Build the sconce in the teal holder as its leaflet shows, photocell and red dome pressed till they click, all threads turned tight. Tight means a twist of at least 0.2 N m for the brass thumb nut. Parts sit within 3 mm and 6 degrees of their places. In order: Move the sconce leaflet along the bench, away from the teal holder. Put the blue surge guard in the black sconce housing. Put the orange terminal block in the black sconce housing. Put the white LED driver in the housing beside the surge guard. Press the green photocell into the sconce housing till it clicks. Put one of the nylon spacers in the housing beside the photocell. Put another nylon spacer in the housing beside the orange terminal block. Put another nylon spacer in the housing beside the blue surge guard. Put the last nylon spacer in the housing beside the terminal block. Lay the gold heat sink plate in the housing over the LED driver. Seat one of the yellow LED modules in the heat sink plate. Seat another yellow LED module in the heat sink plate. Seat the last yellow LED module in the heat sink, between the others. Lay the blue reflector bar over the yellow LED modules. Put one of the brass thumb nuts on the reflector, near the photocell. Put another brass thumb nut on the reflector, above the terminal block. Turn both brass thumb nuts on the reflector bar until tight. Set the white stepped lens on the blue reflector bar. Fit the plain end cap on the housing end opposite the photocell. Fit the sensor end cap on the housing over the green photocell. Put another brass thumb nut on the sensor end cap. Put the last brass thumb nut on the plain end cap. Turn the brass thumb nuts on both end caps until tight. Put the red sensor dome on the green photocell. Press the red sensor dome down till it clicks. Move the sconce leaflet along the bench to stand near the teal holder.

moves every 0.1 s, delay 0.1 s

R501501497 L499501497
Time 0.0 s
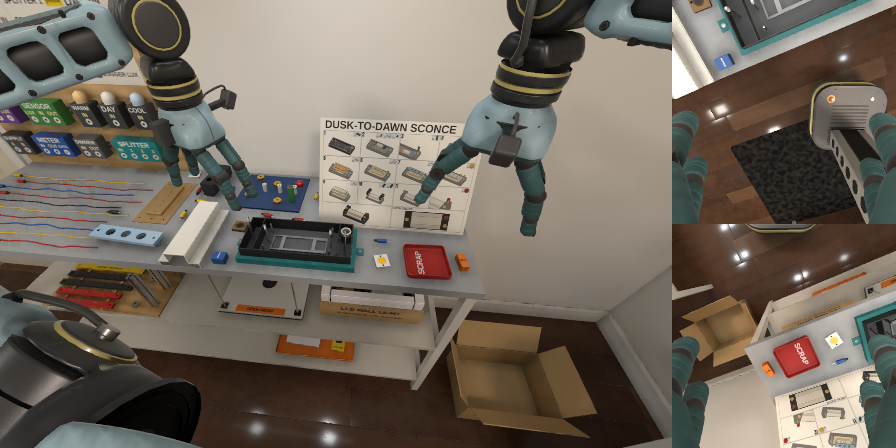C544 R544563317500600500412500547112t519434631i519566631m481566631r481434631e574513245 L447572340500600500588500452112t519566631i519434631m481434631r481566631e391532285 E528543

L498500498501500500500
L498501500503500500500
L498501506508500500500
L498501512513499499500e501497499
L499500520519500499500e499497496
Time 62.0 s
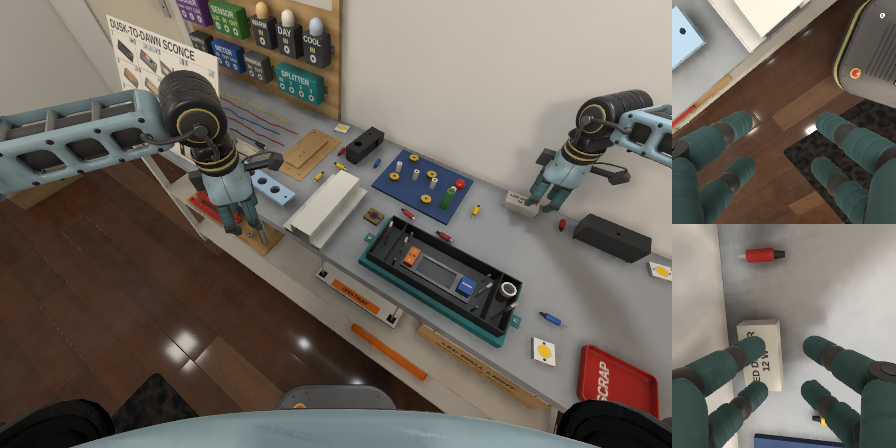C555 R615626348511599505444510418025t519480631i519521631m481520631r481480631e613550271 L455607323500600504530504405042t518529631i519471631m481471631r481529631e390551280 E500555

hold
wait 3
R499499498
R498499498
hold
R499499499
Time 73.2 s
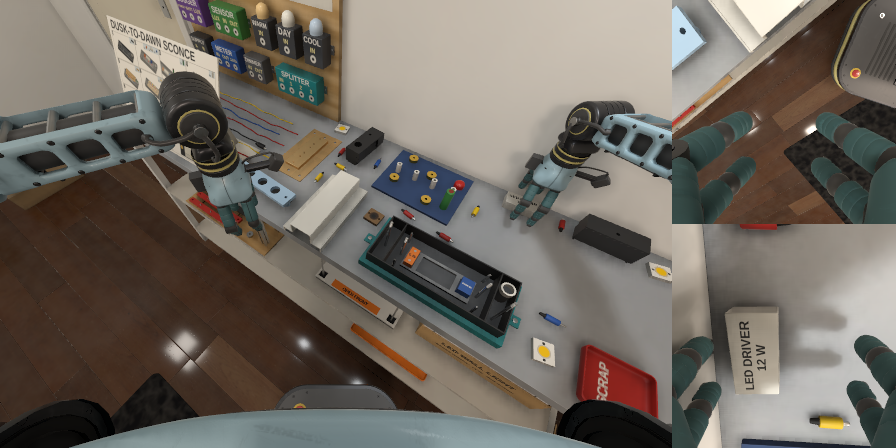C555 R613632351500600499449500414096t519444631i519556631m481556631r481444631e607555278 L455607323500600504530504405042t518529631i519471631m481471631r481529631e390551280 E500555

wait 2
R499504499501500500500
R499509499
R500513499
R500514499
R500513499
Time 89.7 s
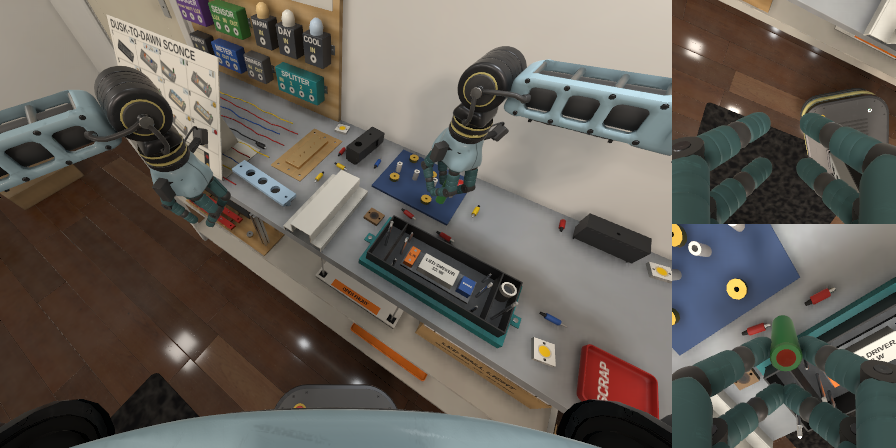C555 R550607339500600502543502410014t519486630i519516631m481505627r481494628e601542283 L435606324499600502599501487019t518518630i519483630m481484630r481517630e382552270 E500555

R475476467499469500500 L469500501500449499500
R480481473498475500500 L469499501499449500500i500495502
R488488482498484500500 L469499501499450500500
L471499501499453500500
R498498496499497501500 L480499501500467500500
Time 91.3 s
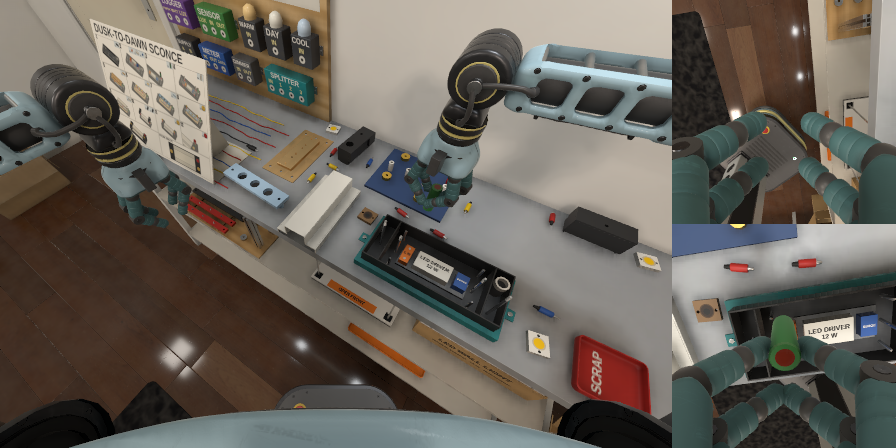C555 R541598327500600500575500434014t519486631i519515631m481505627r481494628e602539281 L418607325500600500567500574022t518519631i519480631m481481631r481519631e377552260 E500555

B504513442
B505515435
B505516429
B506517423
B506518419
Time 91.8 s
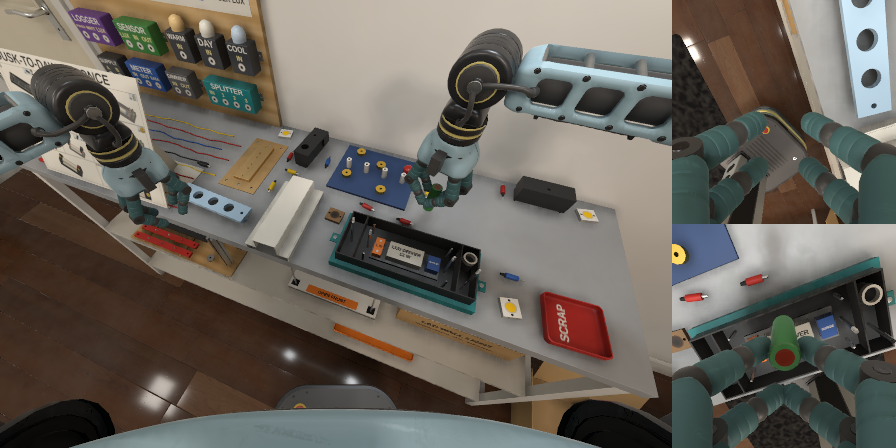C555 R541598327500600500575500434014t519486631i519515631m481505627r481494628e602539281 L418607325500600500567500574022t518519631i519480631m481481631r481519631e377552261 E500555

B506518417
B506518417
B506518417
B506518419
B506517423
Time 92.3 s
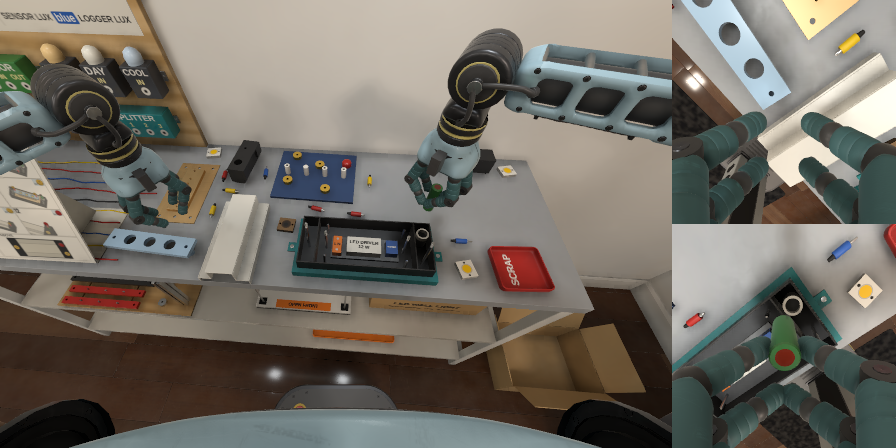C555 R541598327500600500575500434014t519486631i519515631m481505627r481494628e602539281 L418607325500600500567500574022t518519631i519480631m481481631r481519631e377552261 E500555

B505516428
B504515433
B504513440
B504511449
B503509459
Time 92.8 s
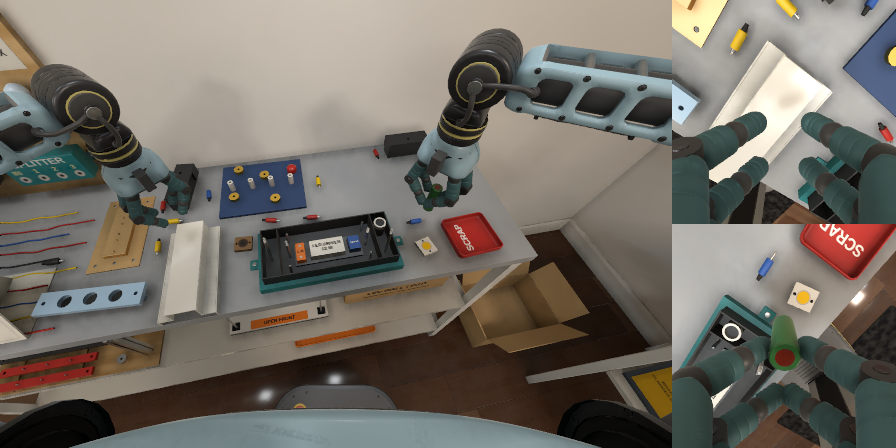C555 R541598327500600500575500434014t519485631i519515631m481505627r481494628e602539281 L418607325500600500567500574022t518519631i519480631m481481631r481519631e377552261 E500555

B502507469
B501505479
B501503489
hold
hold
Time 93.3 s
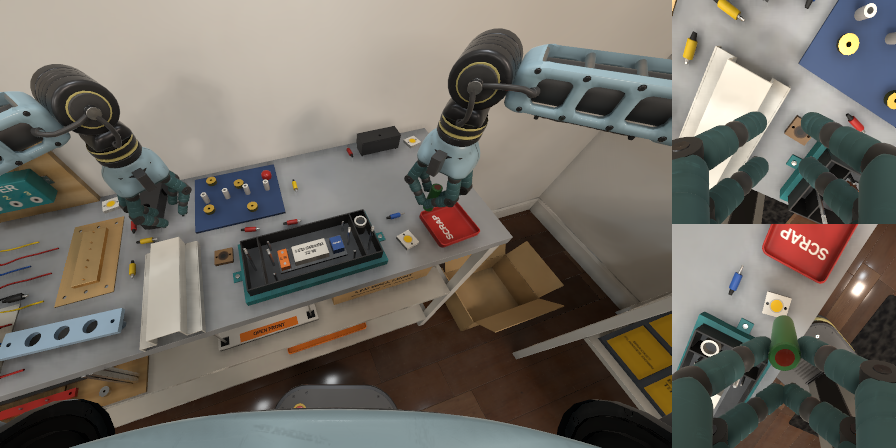C555 R541598327500600500575500434014t519485631i519515631m481505627r481494628e602539281 L418607325500600500567500574022t518519631i519480631m481481631r481519631e377552260 E500555

R486498502 L501499513
R471496506 L500498528
R453493510 L500497545
R442495513 L499499555
R437505513 L500508560
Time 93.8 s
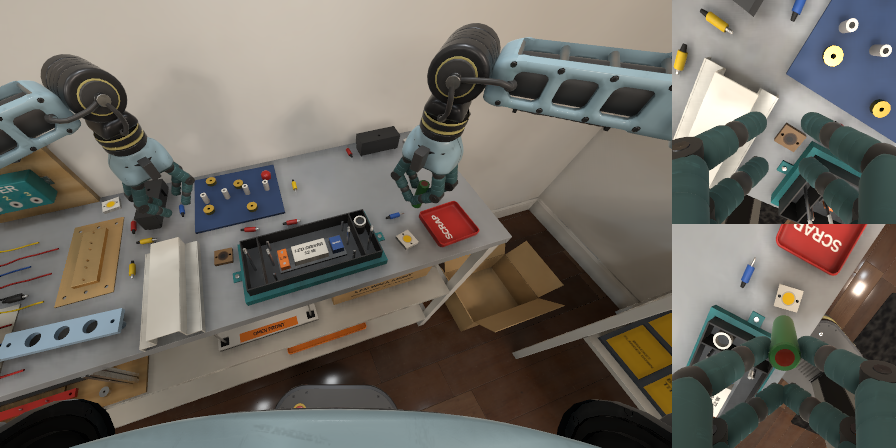C555 R533597329500600500575500433014t519485631i519515631m481505627r481494628e596538286 L418606333500600499567500574022t518519631i519480631m481481631r481519631e380552267 E500555

R439518512 L500519558
R453534508 L500532545
R470545505 L501540530
R486546501e484518508 L501541515
R496540499 L502536506
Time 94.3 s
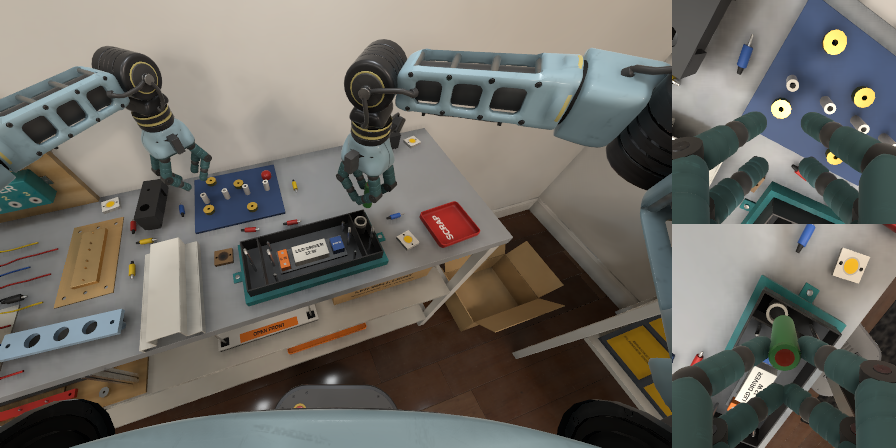C555 R510606334501600499575499434014t519485631i519515631m481505627r481494628e576541296 L418615354500600498567501575023t518519631i519480631m481481631r481519631e394555282 E500555

R501525498 L501524501
R502513498
hold
hold
hold
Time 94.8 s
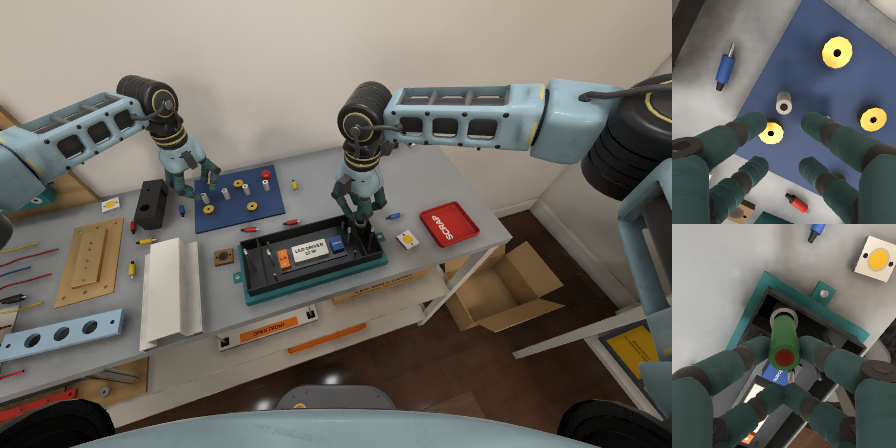C555 R509617334500600500575500434014t519485631i519515631m481505627r481494628e574545297 L418625357500600500567500574023t518519631i519480631m481481631r481519631e395559284 E500555

hold
hold
R502499499
L502499498
R502499500
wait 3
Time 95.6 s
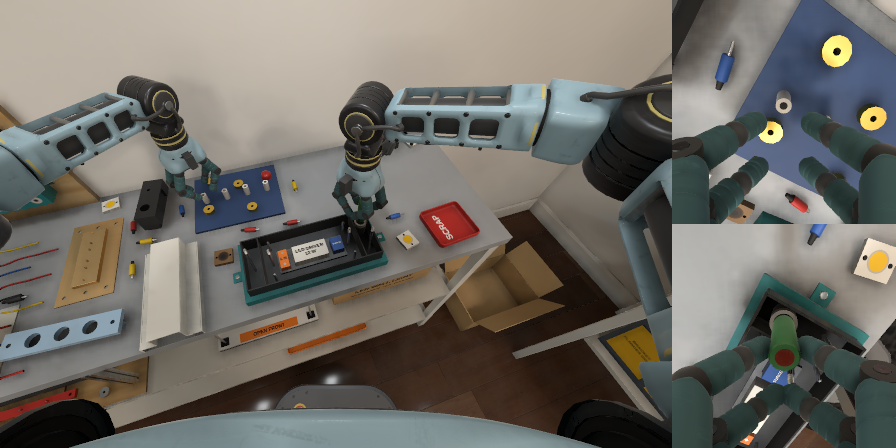C555 R509617334500600500575500434014t519485631i519515631m481505627r481494628e575545297 L418625356500600500567500574023t518519631i519480631m481481631r481519631e395559284 E500555

L501506499
L501513499
L501519499
L501521499
L501519499
L501516499
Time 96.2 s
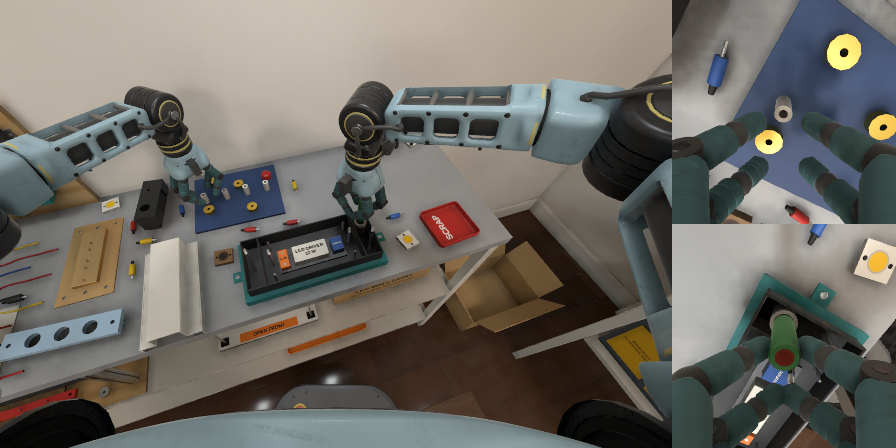C555 R509617334500600500575500434014t519485631i519515631m481505627r481494628e575545297 L418631357500600500567500574023t518519631i519480631m481481631r481519631e396562284 E500555

L500510498
hold
hold
hold
L501499499t500495500i500505500m500505500r500496500
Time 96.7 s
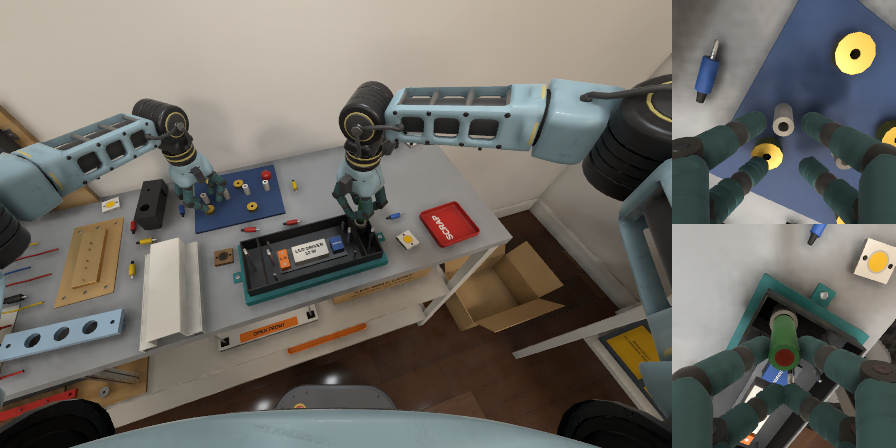C555 R509617334500600500575500434014t519485631i519515631m481505627r481494628e575545297 L418636356500600500567500574023t518519631i519480631m481481631r481519631e397563284 E500555

hold
Lt500494500i500505500m500505500r500496500
Lt500494500i500505500m500505500r500496500
Lt500494500i500505500m500505500r500496500
Lt500499499i500501499m500505500r500496500
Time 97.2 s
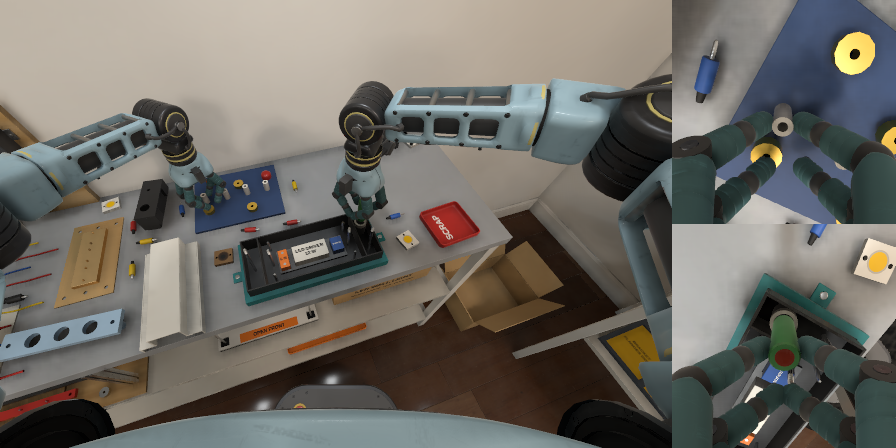C555 R509617334500600500575500434014t519485631i519515631m481505627r481494628e575545297 L418636356500600500567500574010t518512632i519486632m481487631r481514631e397563284 E500555

Li500500499m500505500r500496500
Lm500505500r500496500
Lm500505500r500496500
Lr500496500
Lt500501500r500496500
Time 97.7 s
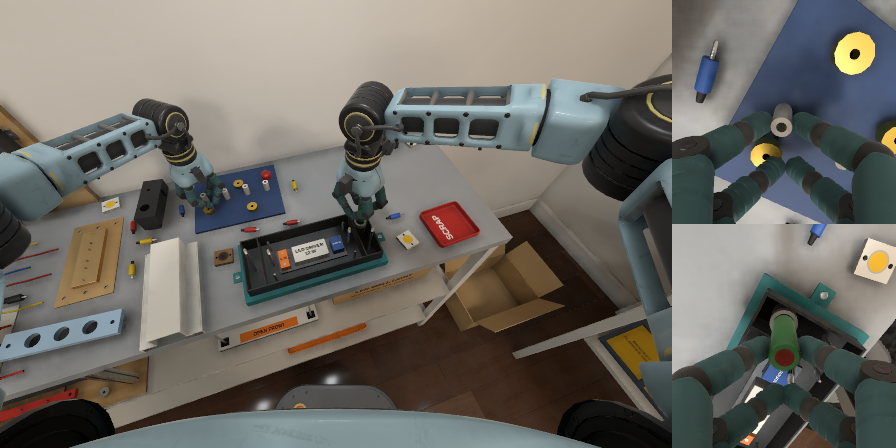C555 R509617334500600500575500434014t519485631i519515631m481505627r481494628e575545297 L418636356500600500567500574011t518512631i519485631m481494631r481509631e397563284 E500555

Lt500499500i500503499m500503499r500498499
Lt500495498i500508497m500508496r500494496
Lt500492497i500512495m500512494r500489494
Lt500492497i500513495m500513493r500488494
Lm500512494
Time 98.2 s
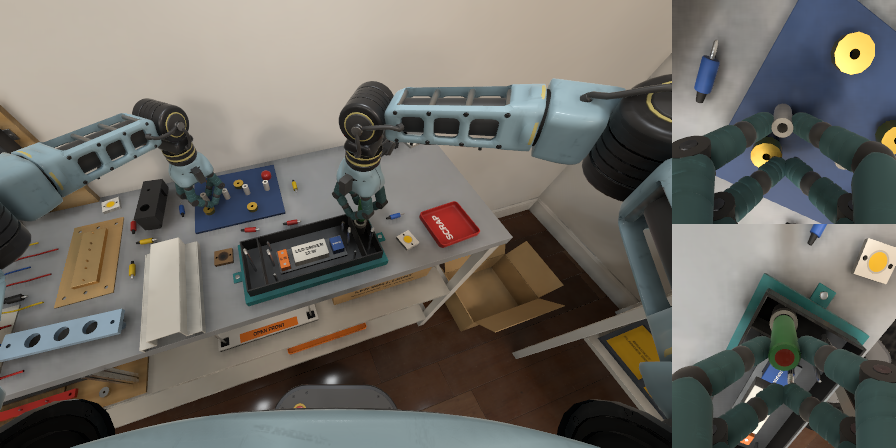C555 R509617334500600500575500434014t519485631i519515631m481505627r481494628e575545297 L418636356500600500567500574008t518511630i519487630m481495631r481507630e397563284 E500555

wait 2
R501501498500501501500
R500503498499501501500
R500505498498501501500
R500506499
R500506498
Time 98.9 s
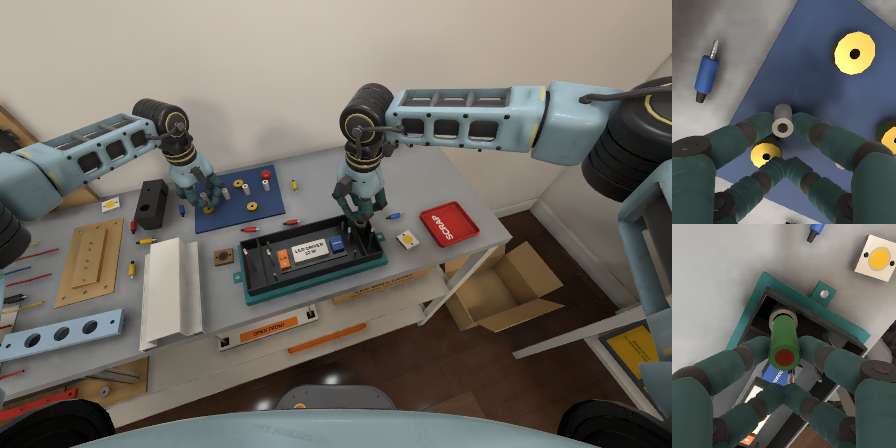C555 R509618334499600499574500433014t519485631i519515631m481505627r481494628e575546297 L418636356500600500567500574008t518511630i519487630m481496630r481507630e397563284 E500555

R500506498
R501506498
R501507499
R501506499i500475487
hold
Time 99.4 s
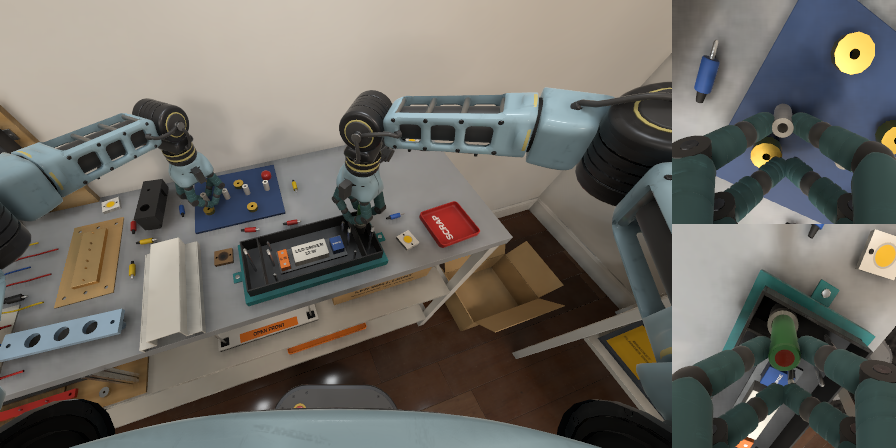C555 R509621334499600498574499433014t519485631i519515631m481505627r481494628e574548297 L418636356500600500567500574008t518511630i519487630m481496630r481507630e397563284 E500555

R501499499
hold
hold
hold
hold
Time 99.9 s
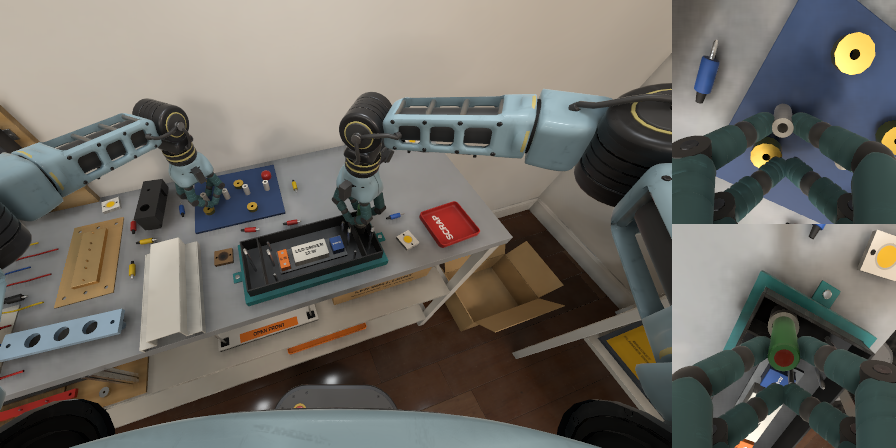C555 R509621334499600498574500433014t519485631i519515630m481505627r481494628e574548297 L418636356500600500567500574008t518511630i519487630m481496630r481507630e397563284 E500555

hold
R501501499
R501502499t500517493i500472485m500483490r500517490
R501504499i500472484m500482490r500518490
R501505498
R501506498i500472484
R501507499
R501508499
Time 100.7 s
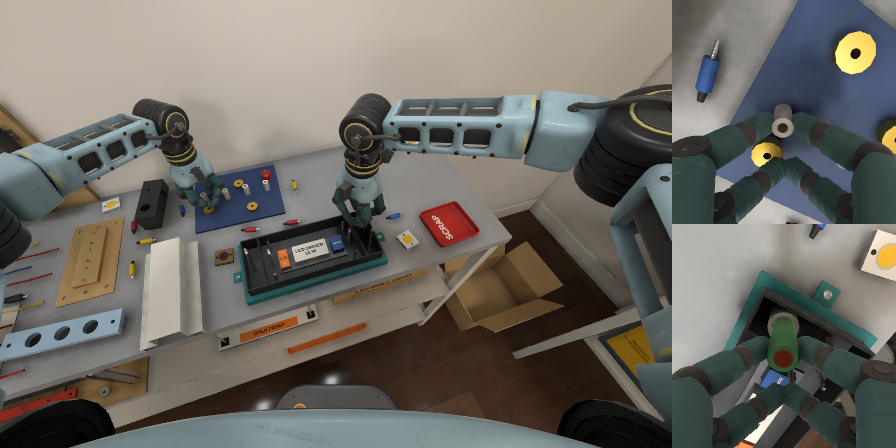C555 R509622334499600499574500433013t519485631i519515630m481505628r481494628e574548298 L418636357500600500567500574008t518511630i519487630m481496630r481507630e397563285 E500555

R502509499
hold
hold
R501505498t500519491i500474487m500482489
R501503498
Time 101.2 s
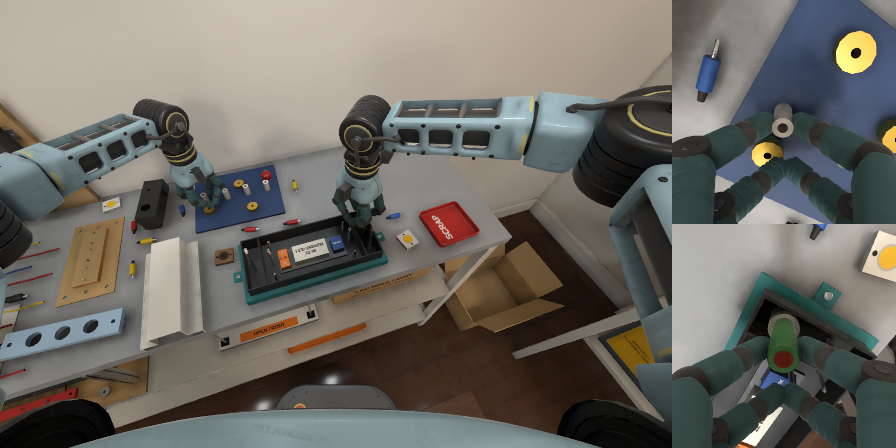C555 R509622335499600500574500433013t519485630i519515630m481505628r481494628e574548298 L418636357500600500567500574008t518511630i519487630m481496630r481507630e397564285 E500555

R501502498
R501500498
hold
hold
R501499499500500500500
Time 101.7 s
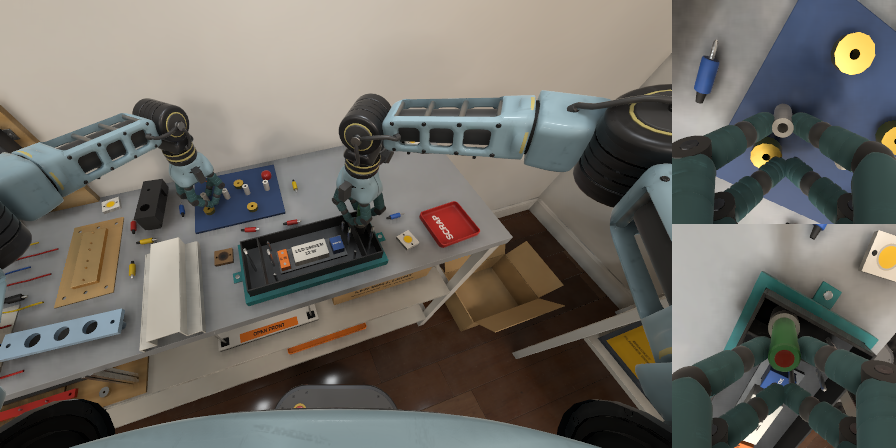C555 R509622334499600499574500433014t519486630i519515630m481505628r481494628e574548298 L418636357500600500567500574008t518511630i519487630m481496630r481507630e397563284 E500555

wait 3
Rt500515493i500476488m500484491r500515491 L501489499
Rt500507498i500489496m500493497r500507497 L502477499
Rt500499500i500501500m500501500r500499500 L505463498500502500500
Rt500497500i500503500m500504500r500496500 L511456496500506500500
Rt500496500i500504500m500505500r500495500 L527455491500515500500
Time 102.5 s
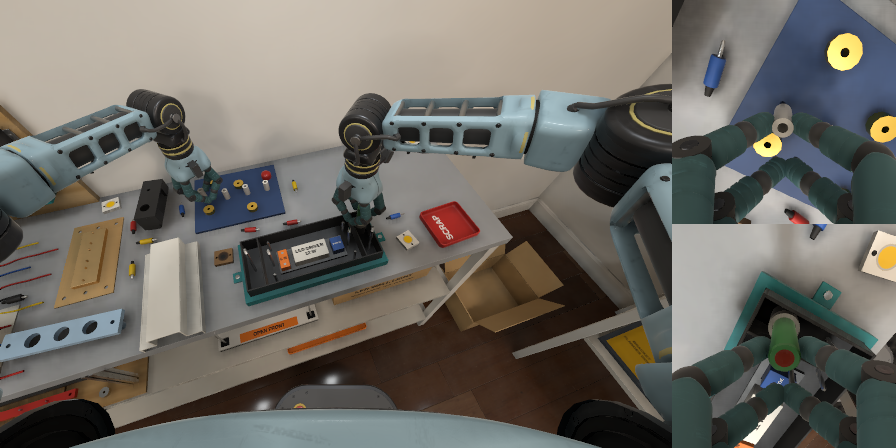C555 R509622334499600499574500433016t519485630i519516630m481506628r481493628e574548298 L418630356500600500567500574008t518511630i519487630m481496630r481507630e396561284 E500555

R501499499t500486500i500515500m500519502r500482502 L543458487500524500500
R501490498t500485501i500515501m500522503r500479503 L558465483500532500500
R502480498500501500500t500489500i500510500m500519502r500482502 L566472480499536500500
R506467498500507500500t500496500i500504500 L571478478499539500500
R510461497500514500500 L573480478499540500500
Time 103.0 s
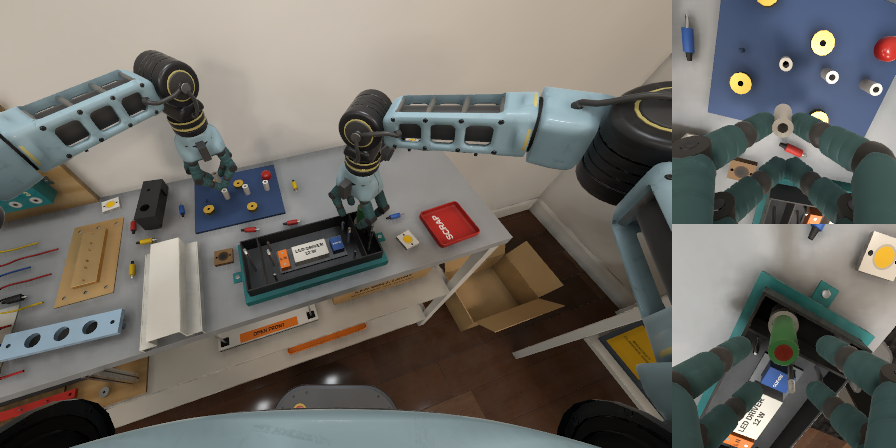C555 R509619334499600499574500433046t519469631i519531631m481527631r481474631e574547297 L436613352500600501588500547008t518511630i519487630m481496630r481507630e397555285 E500555

R518461495500527500500r500497500 L573481478499540500500
R524468494500538500500 L573480477499540500500
R529479493500546500500m500501500 L572480478500540500500
R530488493500549500500 L572481478500540500500
R530495492499549499500 L572484478500539499500e544491517
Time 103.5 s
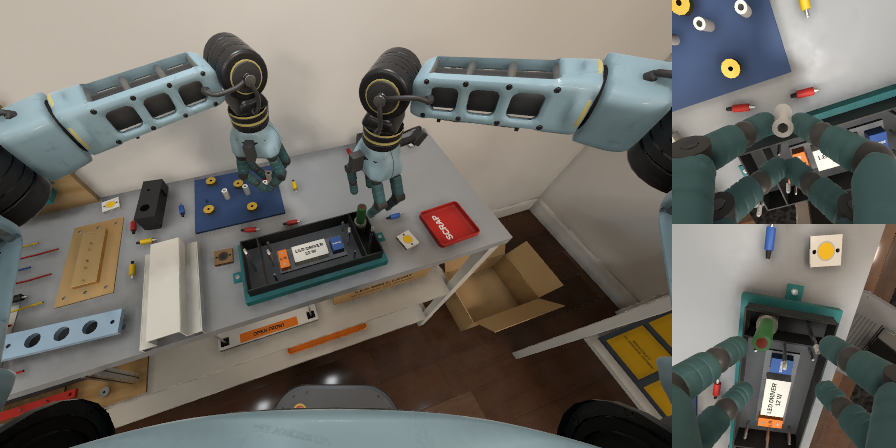C555 R516605332499600500541500409048t519468631i519532631m481531631r481468631e582540294 L466605343499600500600501490008t518511630i519487630m481496630r481507630e408552293 E500555

R530500492499549499500 L570489478499539499500
R530503493499549499500e521495487 L563508480500535499500
R529504493500549500500 L552529483500529499500
R529505493499549500500 L534546489500519499500
R528504492499549499500 L517552494500510499500
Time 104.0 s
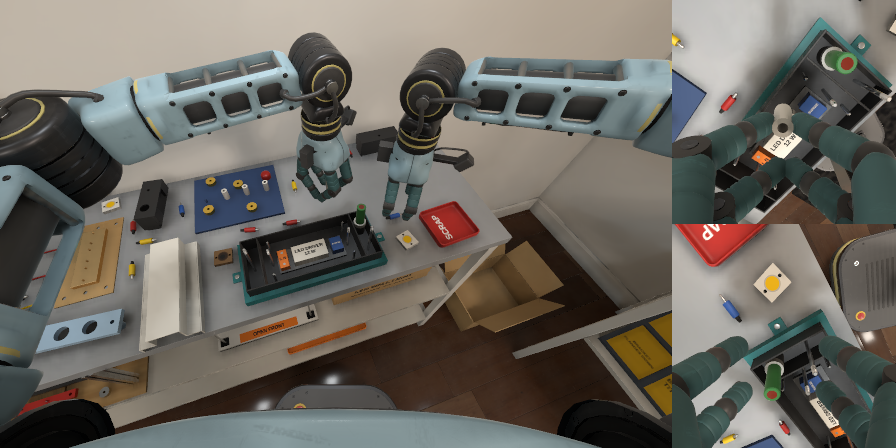C555 R529605330499600500470500405048t519468631i519532631m481532631r481468631e592537288 L494604335499600500580501440008t518511630i519487630m481496630r481507630e427551299 E500555

R528505492499548499500 L505549497
R526504493500545499500 L499541498
R518503495500532499500 L498526499
R509501497 Li500511496
L499504499
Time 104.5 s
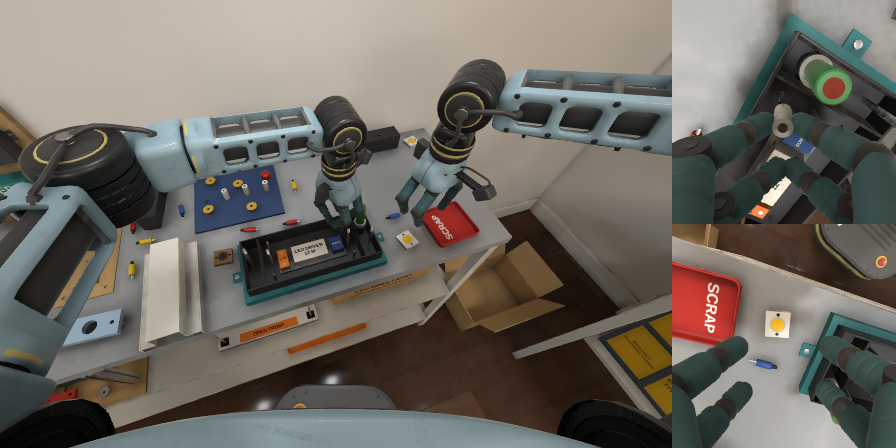C555 R540607327499600501417500444048t519468631i519532631m481532631r481468631e601538281 L499623333500600500574500433008t518511630i519487630m481496630r481507630e431560299 E500555

hold
hold
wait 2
L499499499
R498499498 L497499499
R497499498
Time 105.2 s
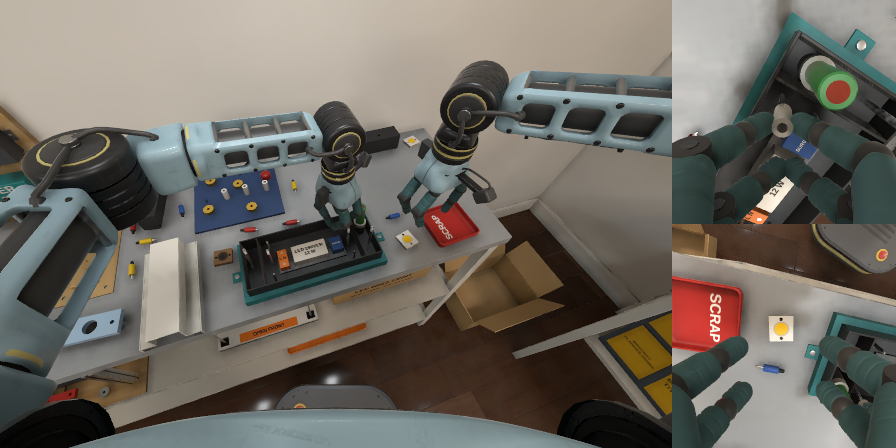C555 R541607327500600500415500448048t519468631i519532631m481532631r481468631e601538281 L499624333500600500574500433008t518511630i519487631m481496630r481507630e430560299 E500555

hold
hold
L499500499
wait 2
L499500499
L500502499500500501500
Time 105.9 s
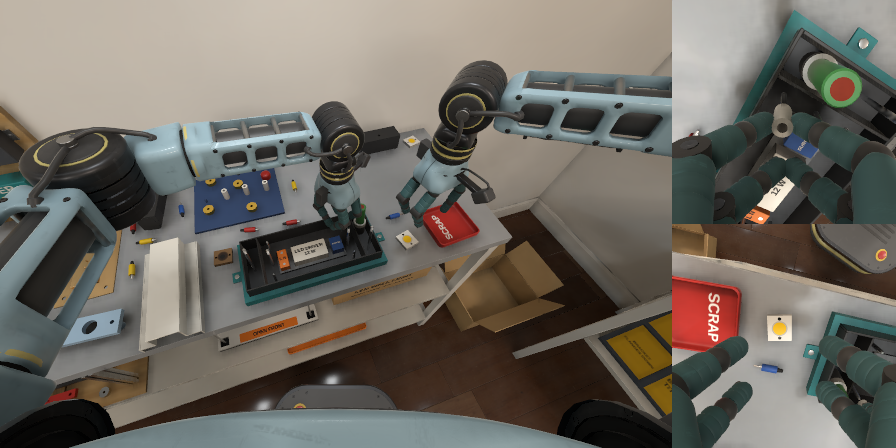C555 R540607327500600500415500448048t519468631i519532631m481532631r481468631e601538282 L498624333500600500574500433008t518511630i519487631m481496630r481507630e430560299 E500555

L501504499501500502500
L501505499
L500505499
L499505499500500500500
L499506499
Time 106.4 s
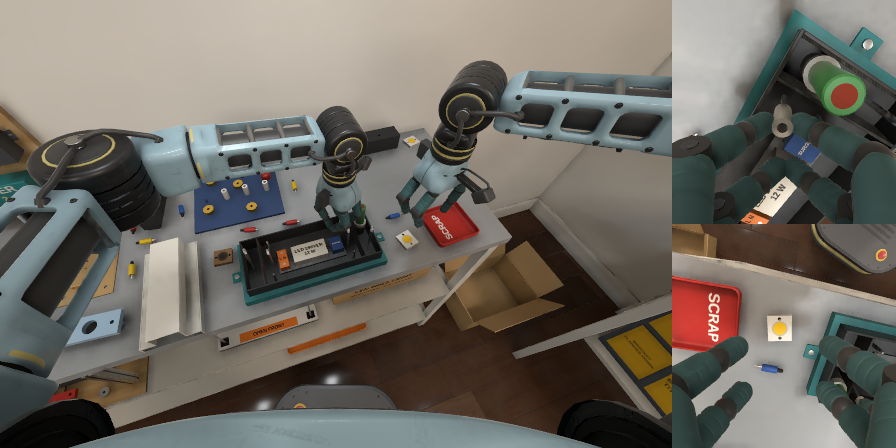C555 R540607327500600500415500448048t519468631i519532631m481532631r481468631e601538282 L498626333498600501574502433008t518511630i519487631m481496630r481507630e431561299 E500555

L499506499
L500506499
L500505499
L499504499
L499503499
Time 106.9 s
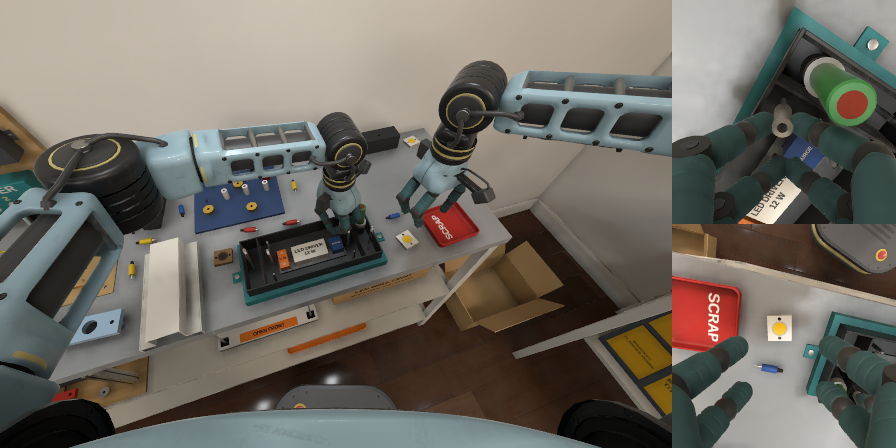C555 R540607327500600500415500448048t519468631i519532631m481532631r481468631e601538282 L499629333498600500574502433008t518511630i519487631m481496630r481507630e432562299 E500555

hold
L499500499
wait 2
Lt500496498i500506498m500507497r500494497
Lt500499500i500501500m500501500r500499500
Lt500502500i500498500m500498500r500502500
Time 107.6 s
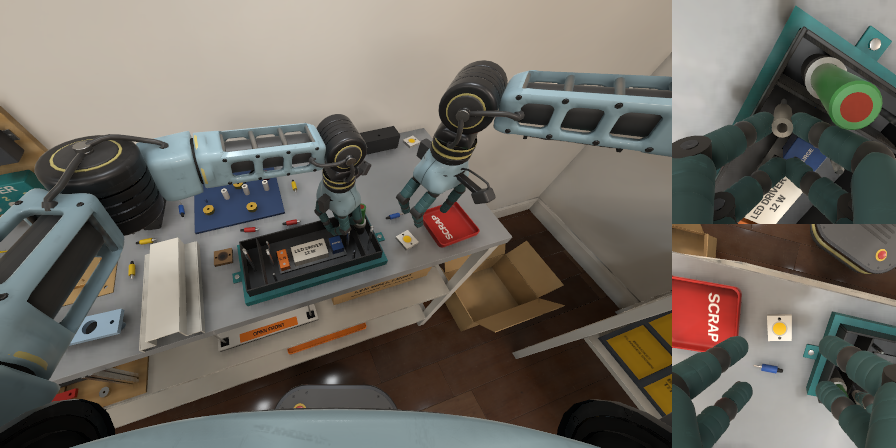C555 R540607327500600500415500448048t519468631i519532631m481532631r481468631e601538282 L499629333498600500574502433008t518511630i519486631m481496630r481507630e432563299 E500555

Lt500504500i500496500m500496500r500504500
Lt500506500i500494500m500490500r500508500
Lt500506500i500493500m500489500
Lt500502500i500493500r500506500
Li500493501
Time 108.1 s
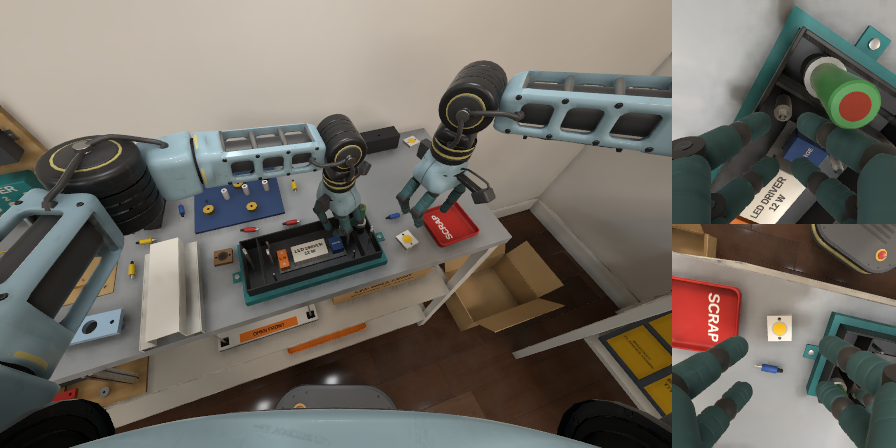C555 R540607327500600500415500448048t519468631i519532631m481532631r481468631e601538282 L499629333498600500574502433018t518517631i519483630m481487631r481514631e432563299 E500555

Li500495500
Lt500500501i500496501
L499495499
L499486499i500498501
L496475501500498500500i500502501
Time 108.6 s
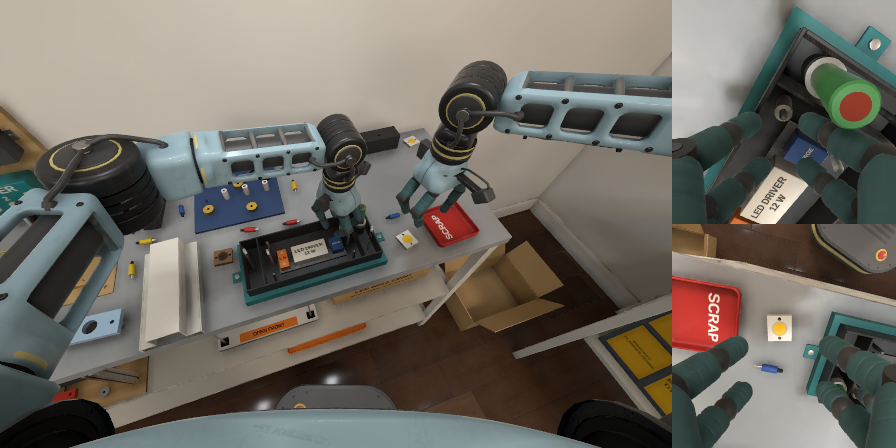C555 R540607327500600500415500448048t519468631i519532631m481532631r481468631e601538282 L499629333498600501574502433025t518518631i519476631m481483631r481517631e432562299 E500555

L490464503500494500500i500506500r500500501
L478460507500485500500
L461464514500474500500
L446471520500465500500
L436477524500459500500
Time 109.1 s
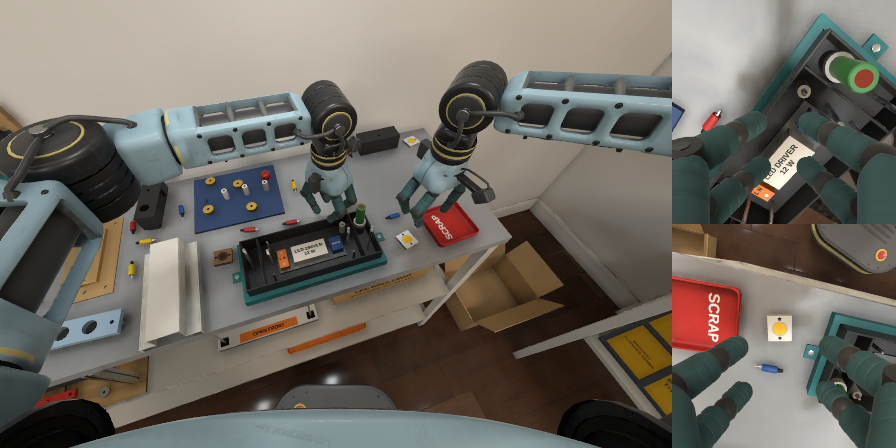C555 R540607327500600500415500448048t519468631i519532631m481532631r481468631e601538282 L492616336498600501583502445021t518518631i519481631m481483631r481518631e426556299 E500555

L432479525500457500500i500501500
L431481525500456500500
L431481525500455500500
L431481526501455500500
L431482526500455500500
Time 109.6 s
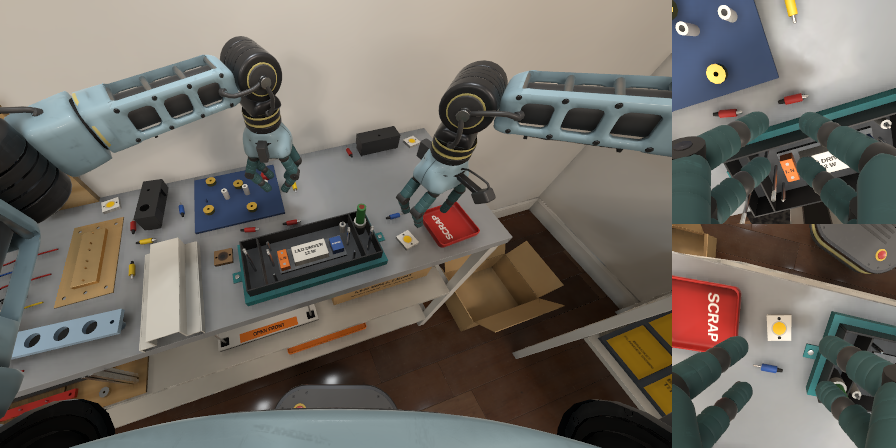C555 R541607327500600500415500448048t519468631i519532631m481532631r481468631e601538281 L465607347499600500600501505020t518518631i519482631m481483631r481517631e410553293 E500555

L431485526500455500500
L435497524500458500500
L443517521501463501500
L457537516501472501500
L474550509501483501500
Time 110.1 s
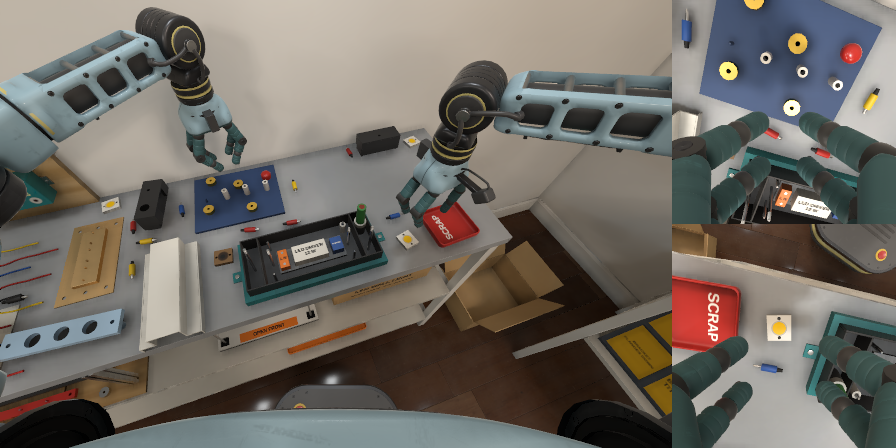C555 R541607327500600500415500448048t519468631i519532631m481532631r481468631e601538282 L436604358501600499577500563020t518518631i519482631m481482631r481517631e402552289 E500555

L488552503
L497547500
L501535499
L501520498
hold
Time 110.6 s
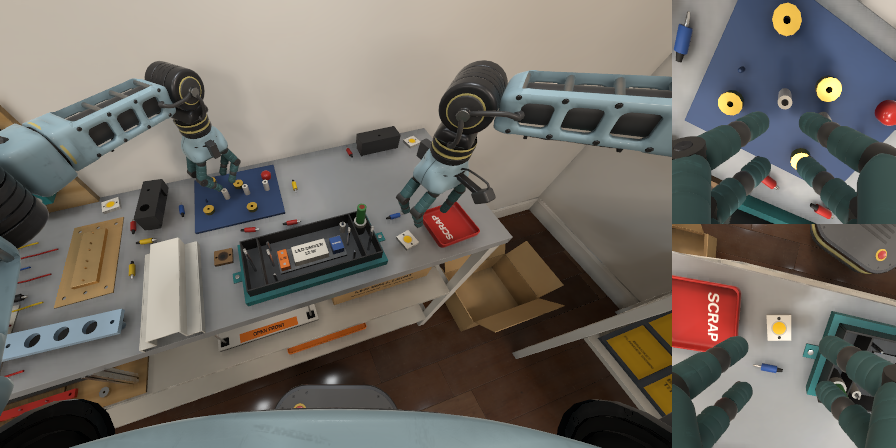C555 R541607327500600500415500448048t519468631i519532631m481532631r481468631e601538281 L430623360500600500567500574019t518518631i519482631m481482631r481517631e402560289 E500555

hold
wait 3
L501499499
L502499499
hold
hold
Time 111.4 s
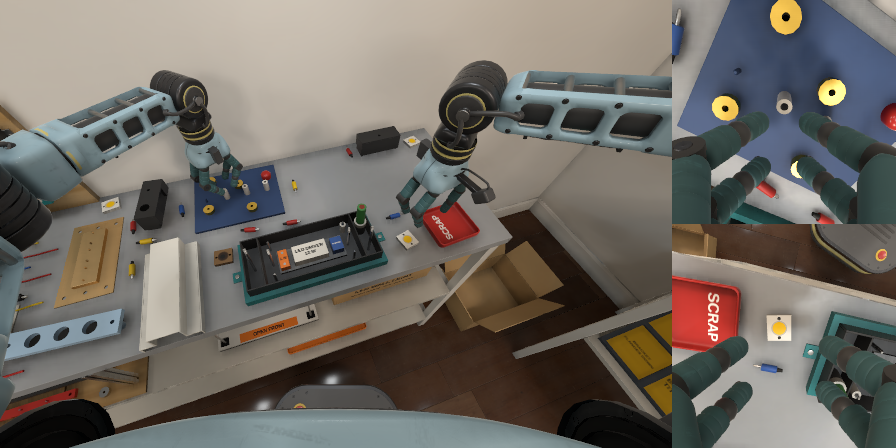C555 R541607327500600500415500448048t519468631i519532631m481532631r481468631e601538282 L430625360500600500567500574019t518518631i519482631m481482631r481517631e402561289 E500555

hold
L500507499t500502500i500498500m500498500r500502500
L500514499500499500500
L500520498
L500521498
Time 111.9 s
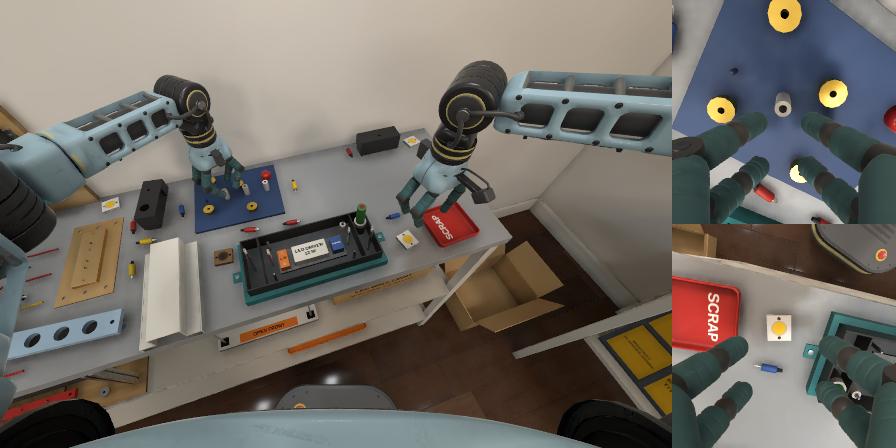C555 R541607327500600500415500448048t519468631i519532631m481532631r481468631e601538282 L430628360500600500567500574023t518519631i519481631m481481631r481519632e403561289 E500555

L500520498
L500517499
L500511499
hold
hold
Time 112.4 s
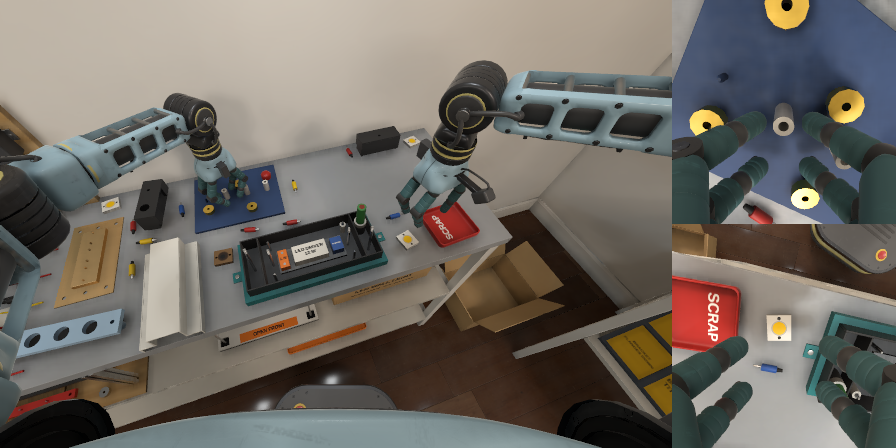C555 R541607327500600500415500448048t519468631i519532631m481532631r481468631e601538281 L430636360500600500566500575023t518520631i519480631m481481631r481519632e404565289 E500555

hold
Lt500494500i500506500m500505500r500494500
hold
Lt500494500i500506500m500505500r500494500
Lt500494500i500506500m500505500r500494500
Lt500494500i500506500m500505500r500494500
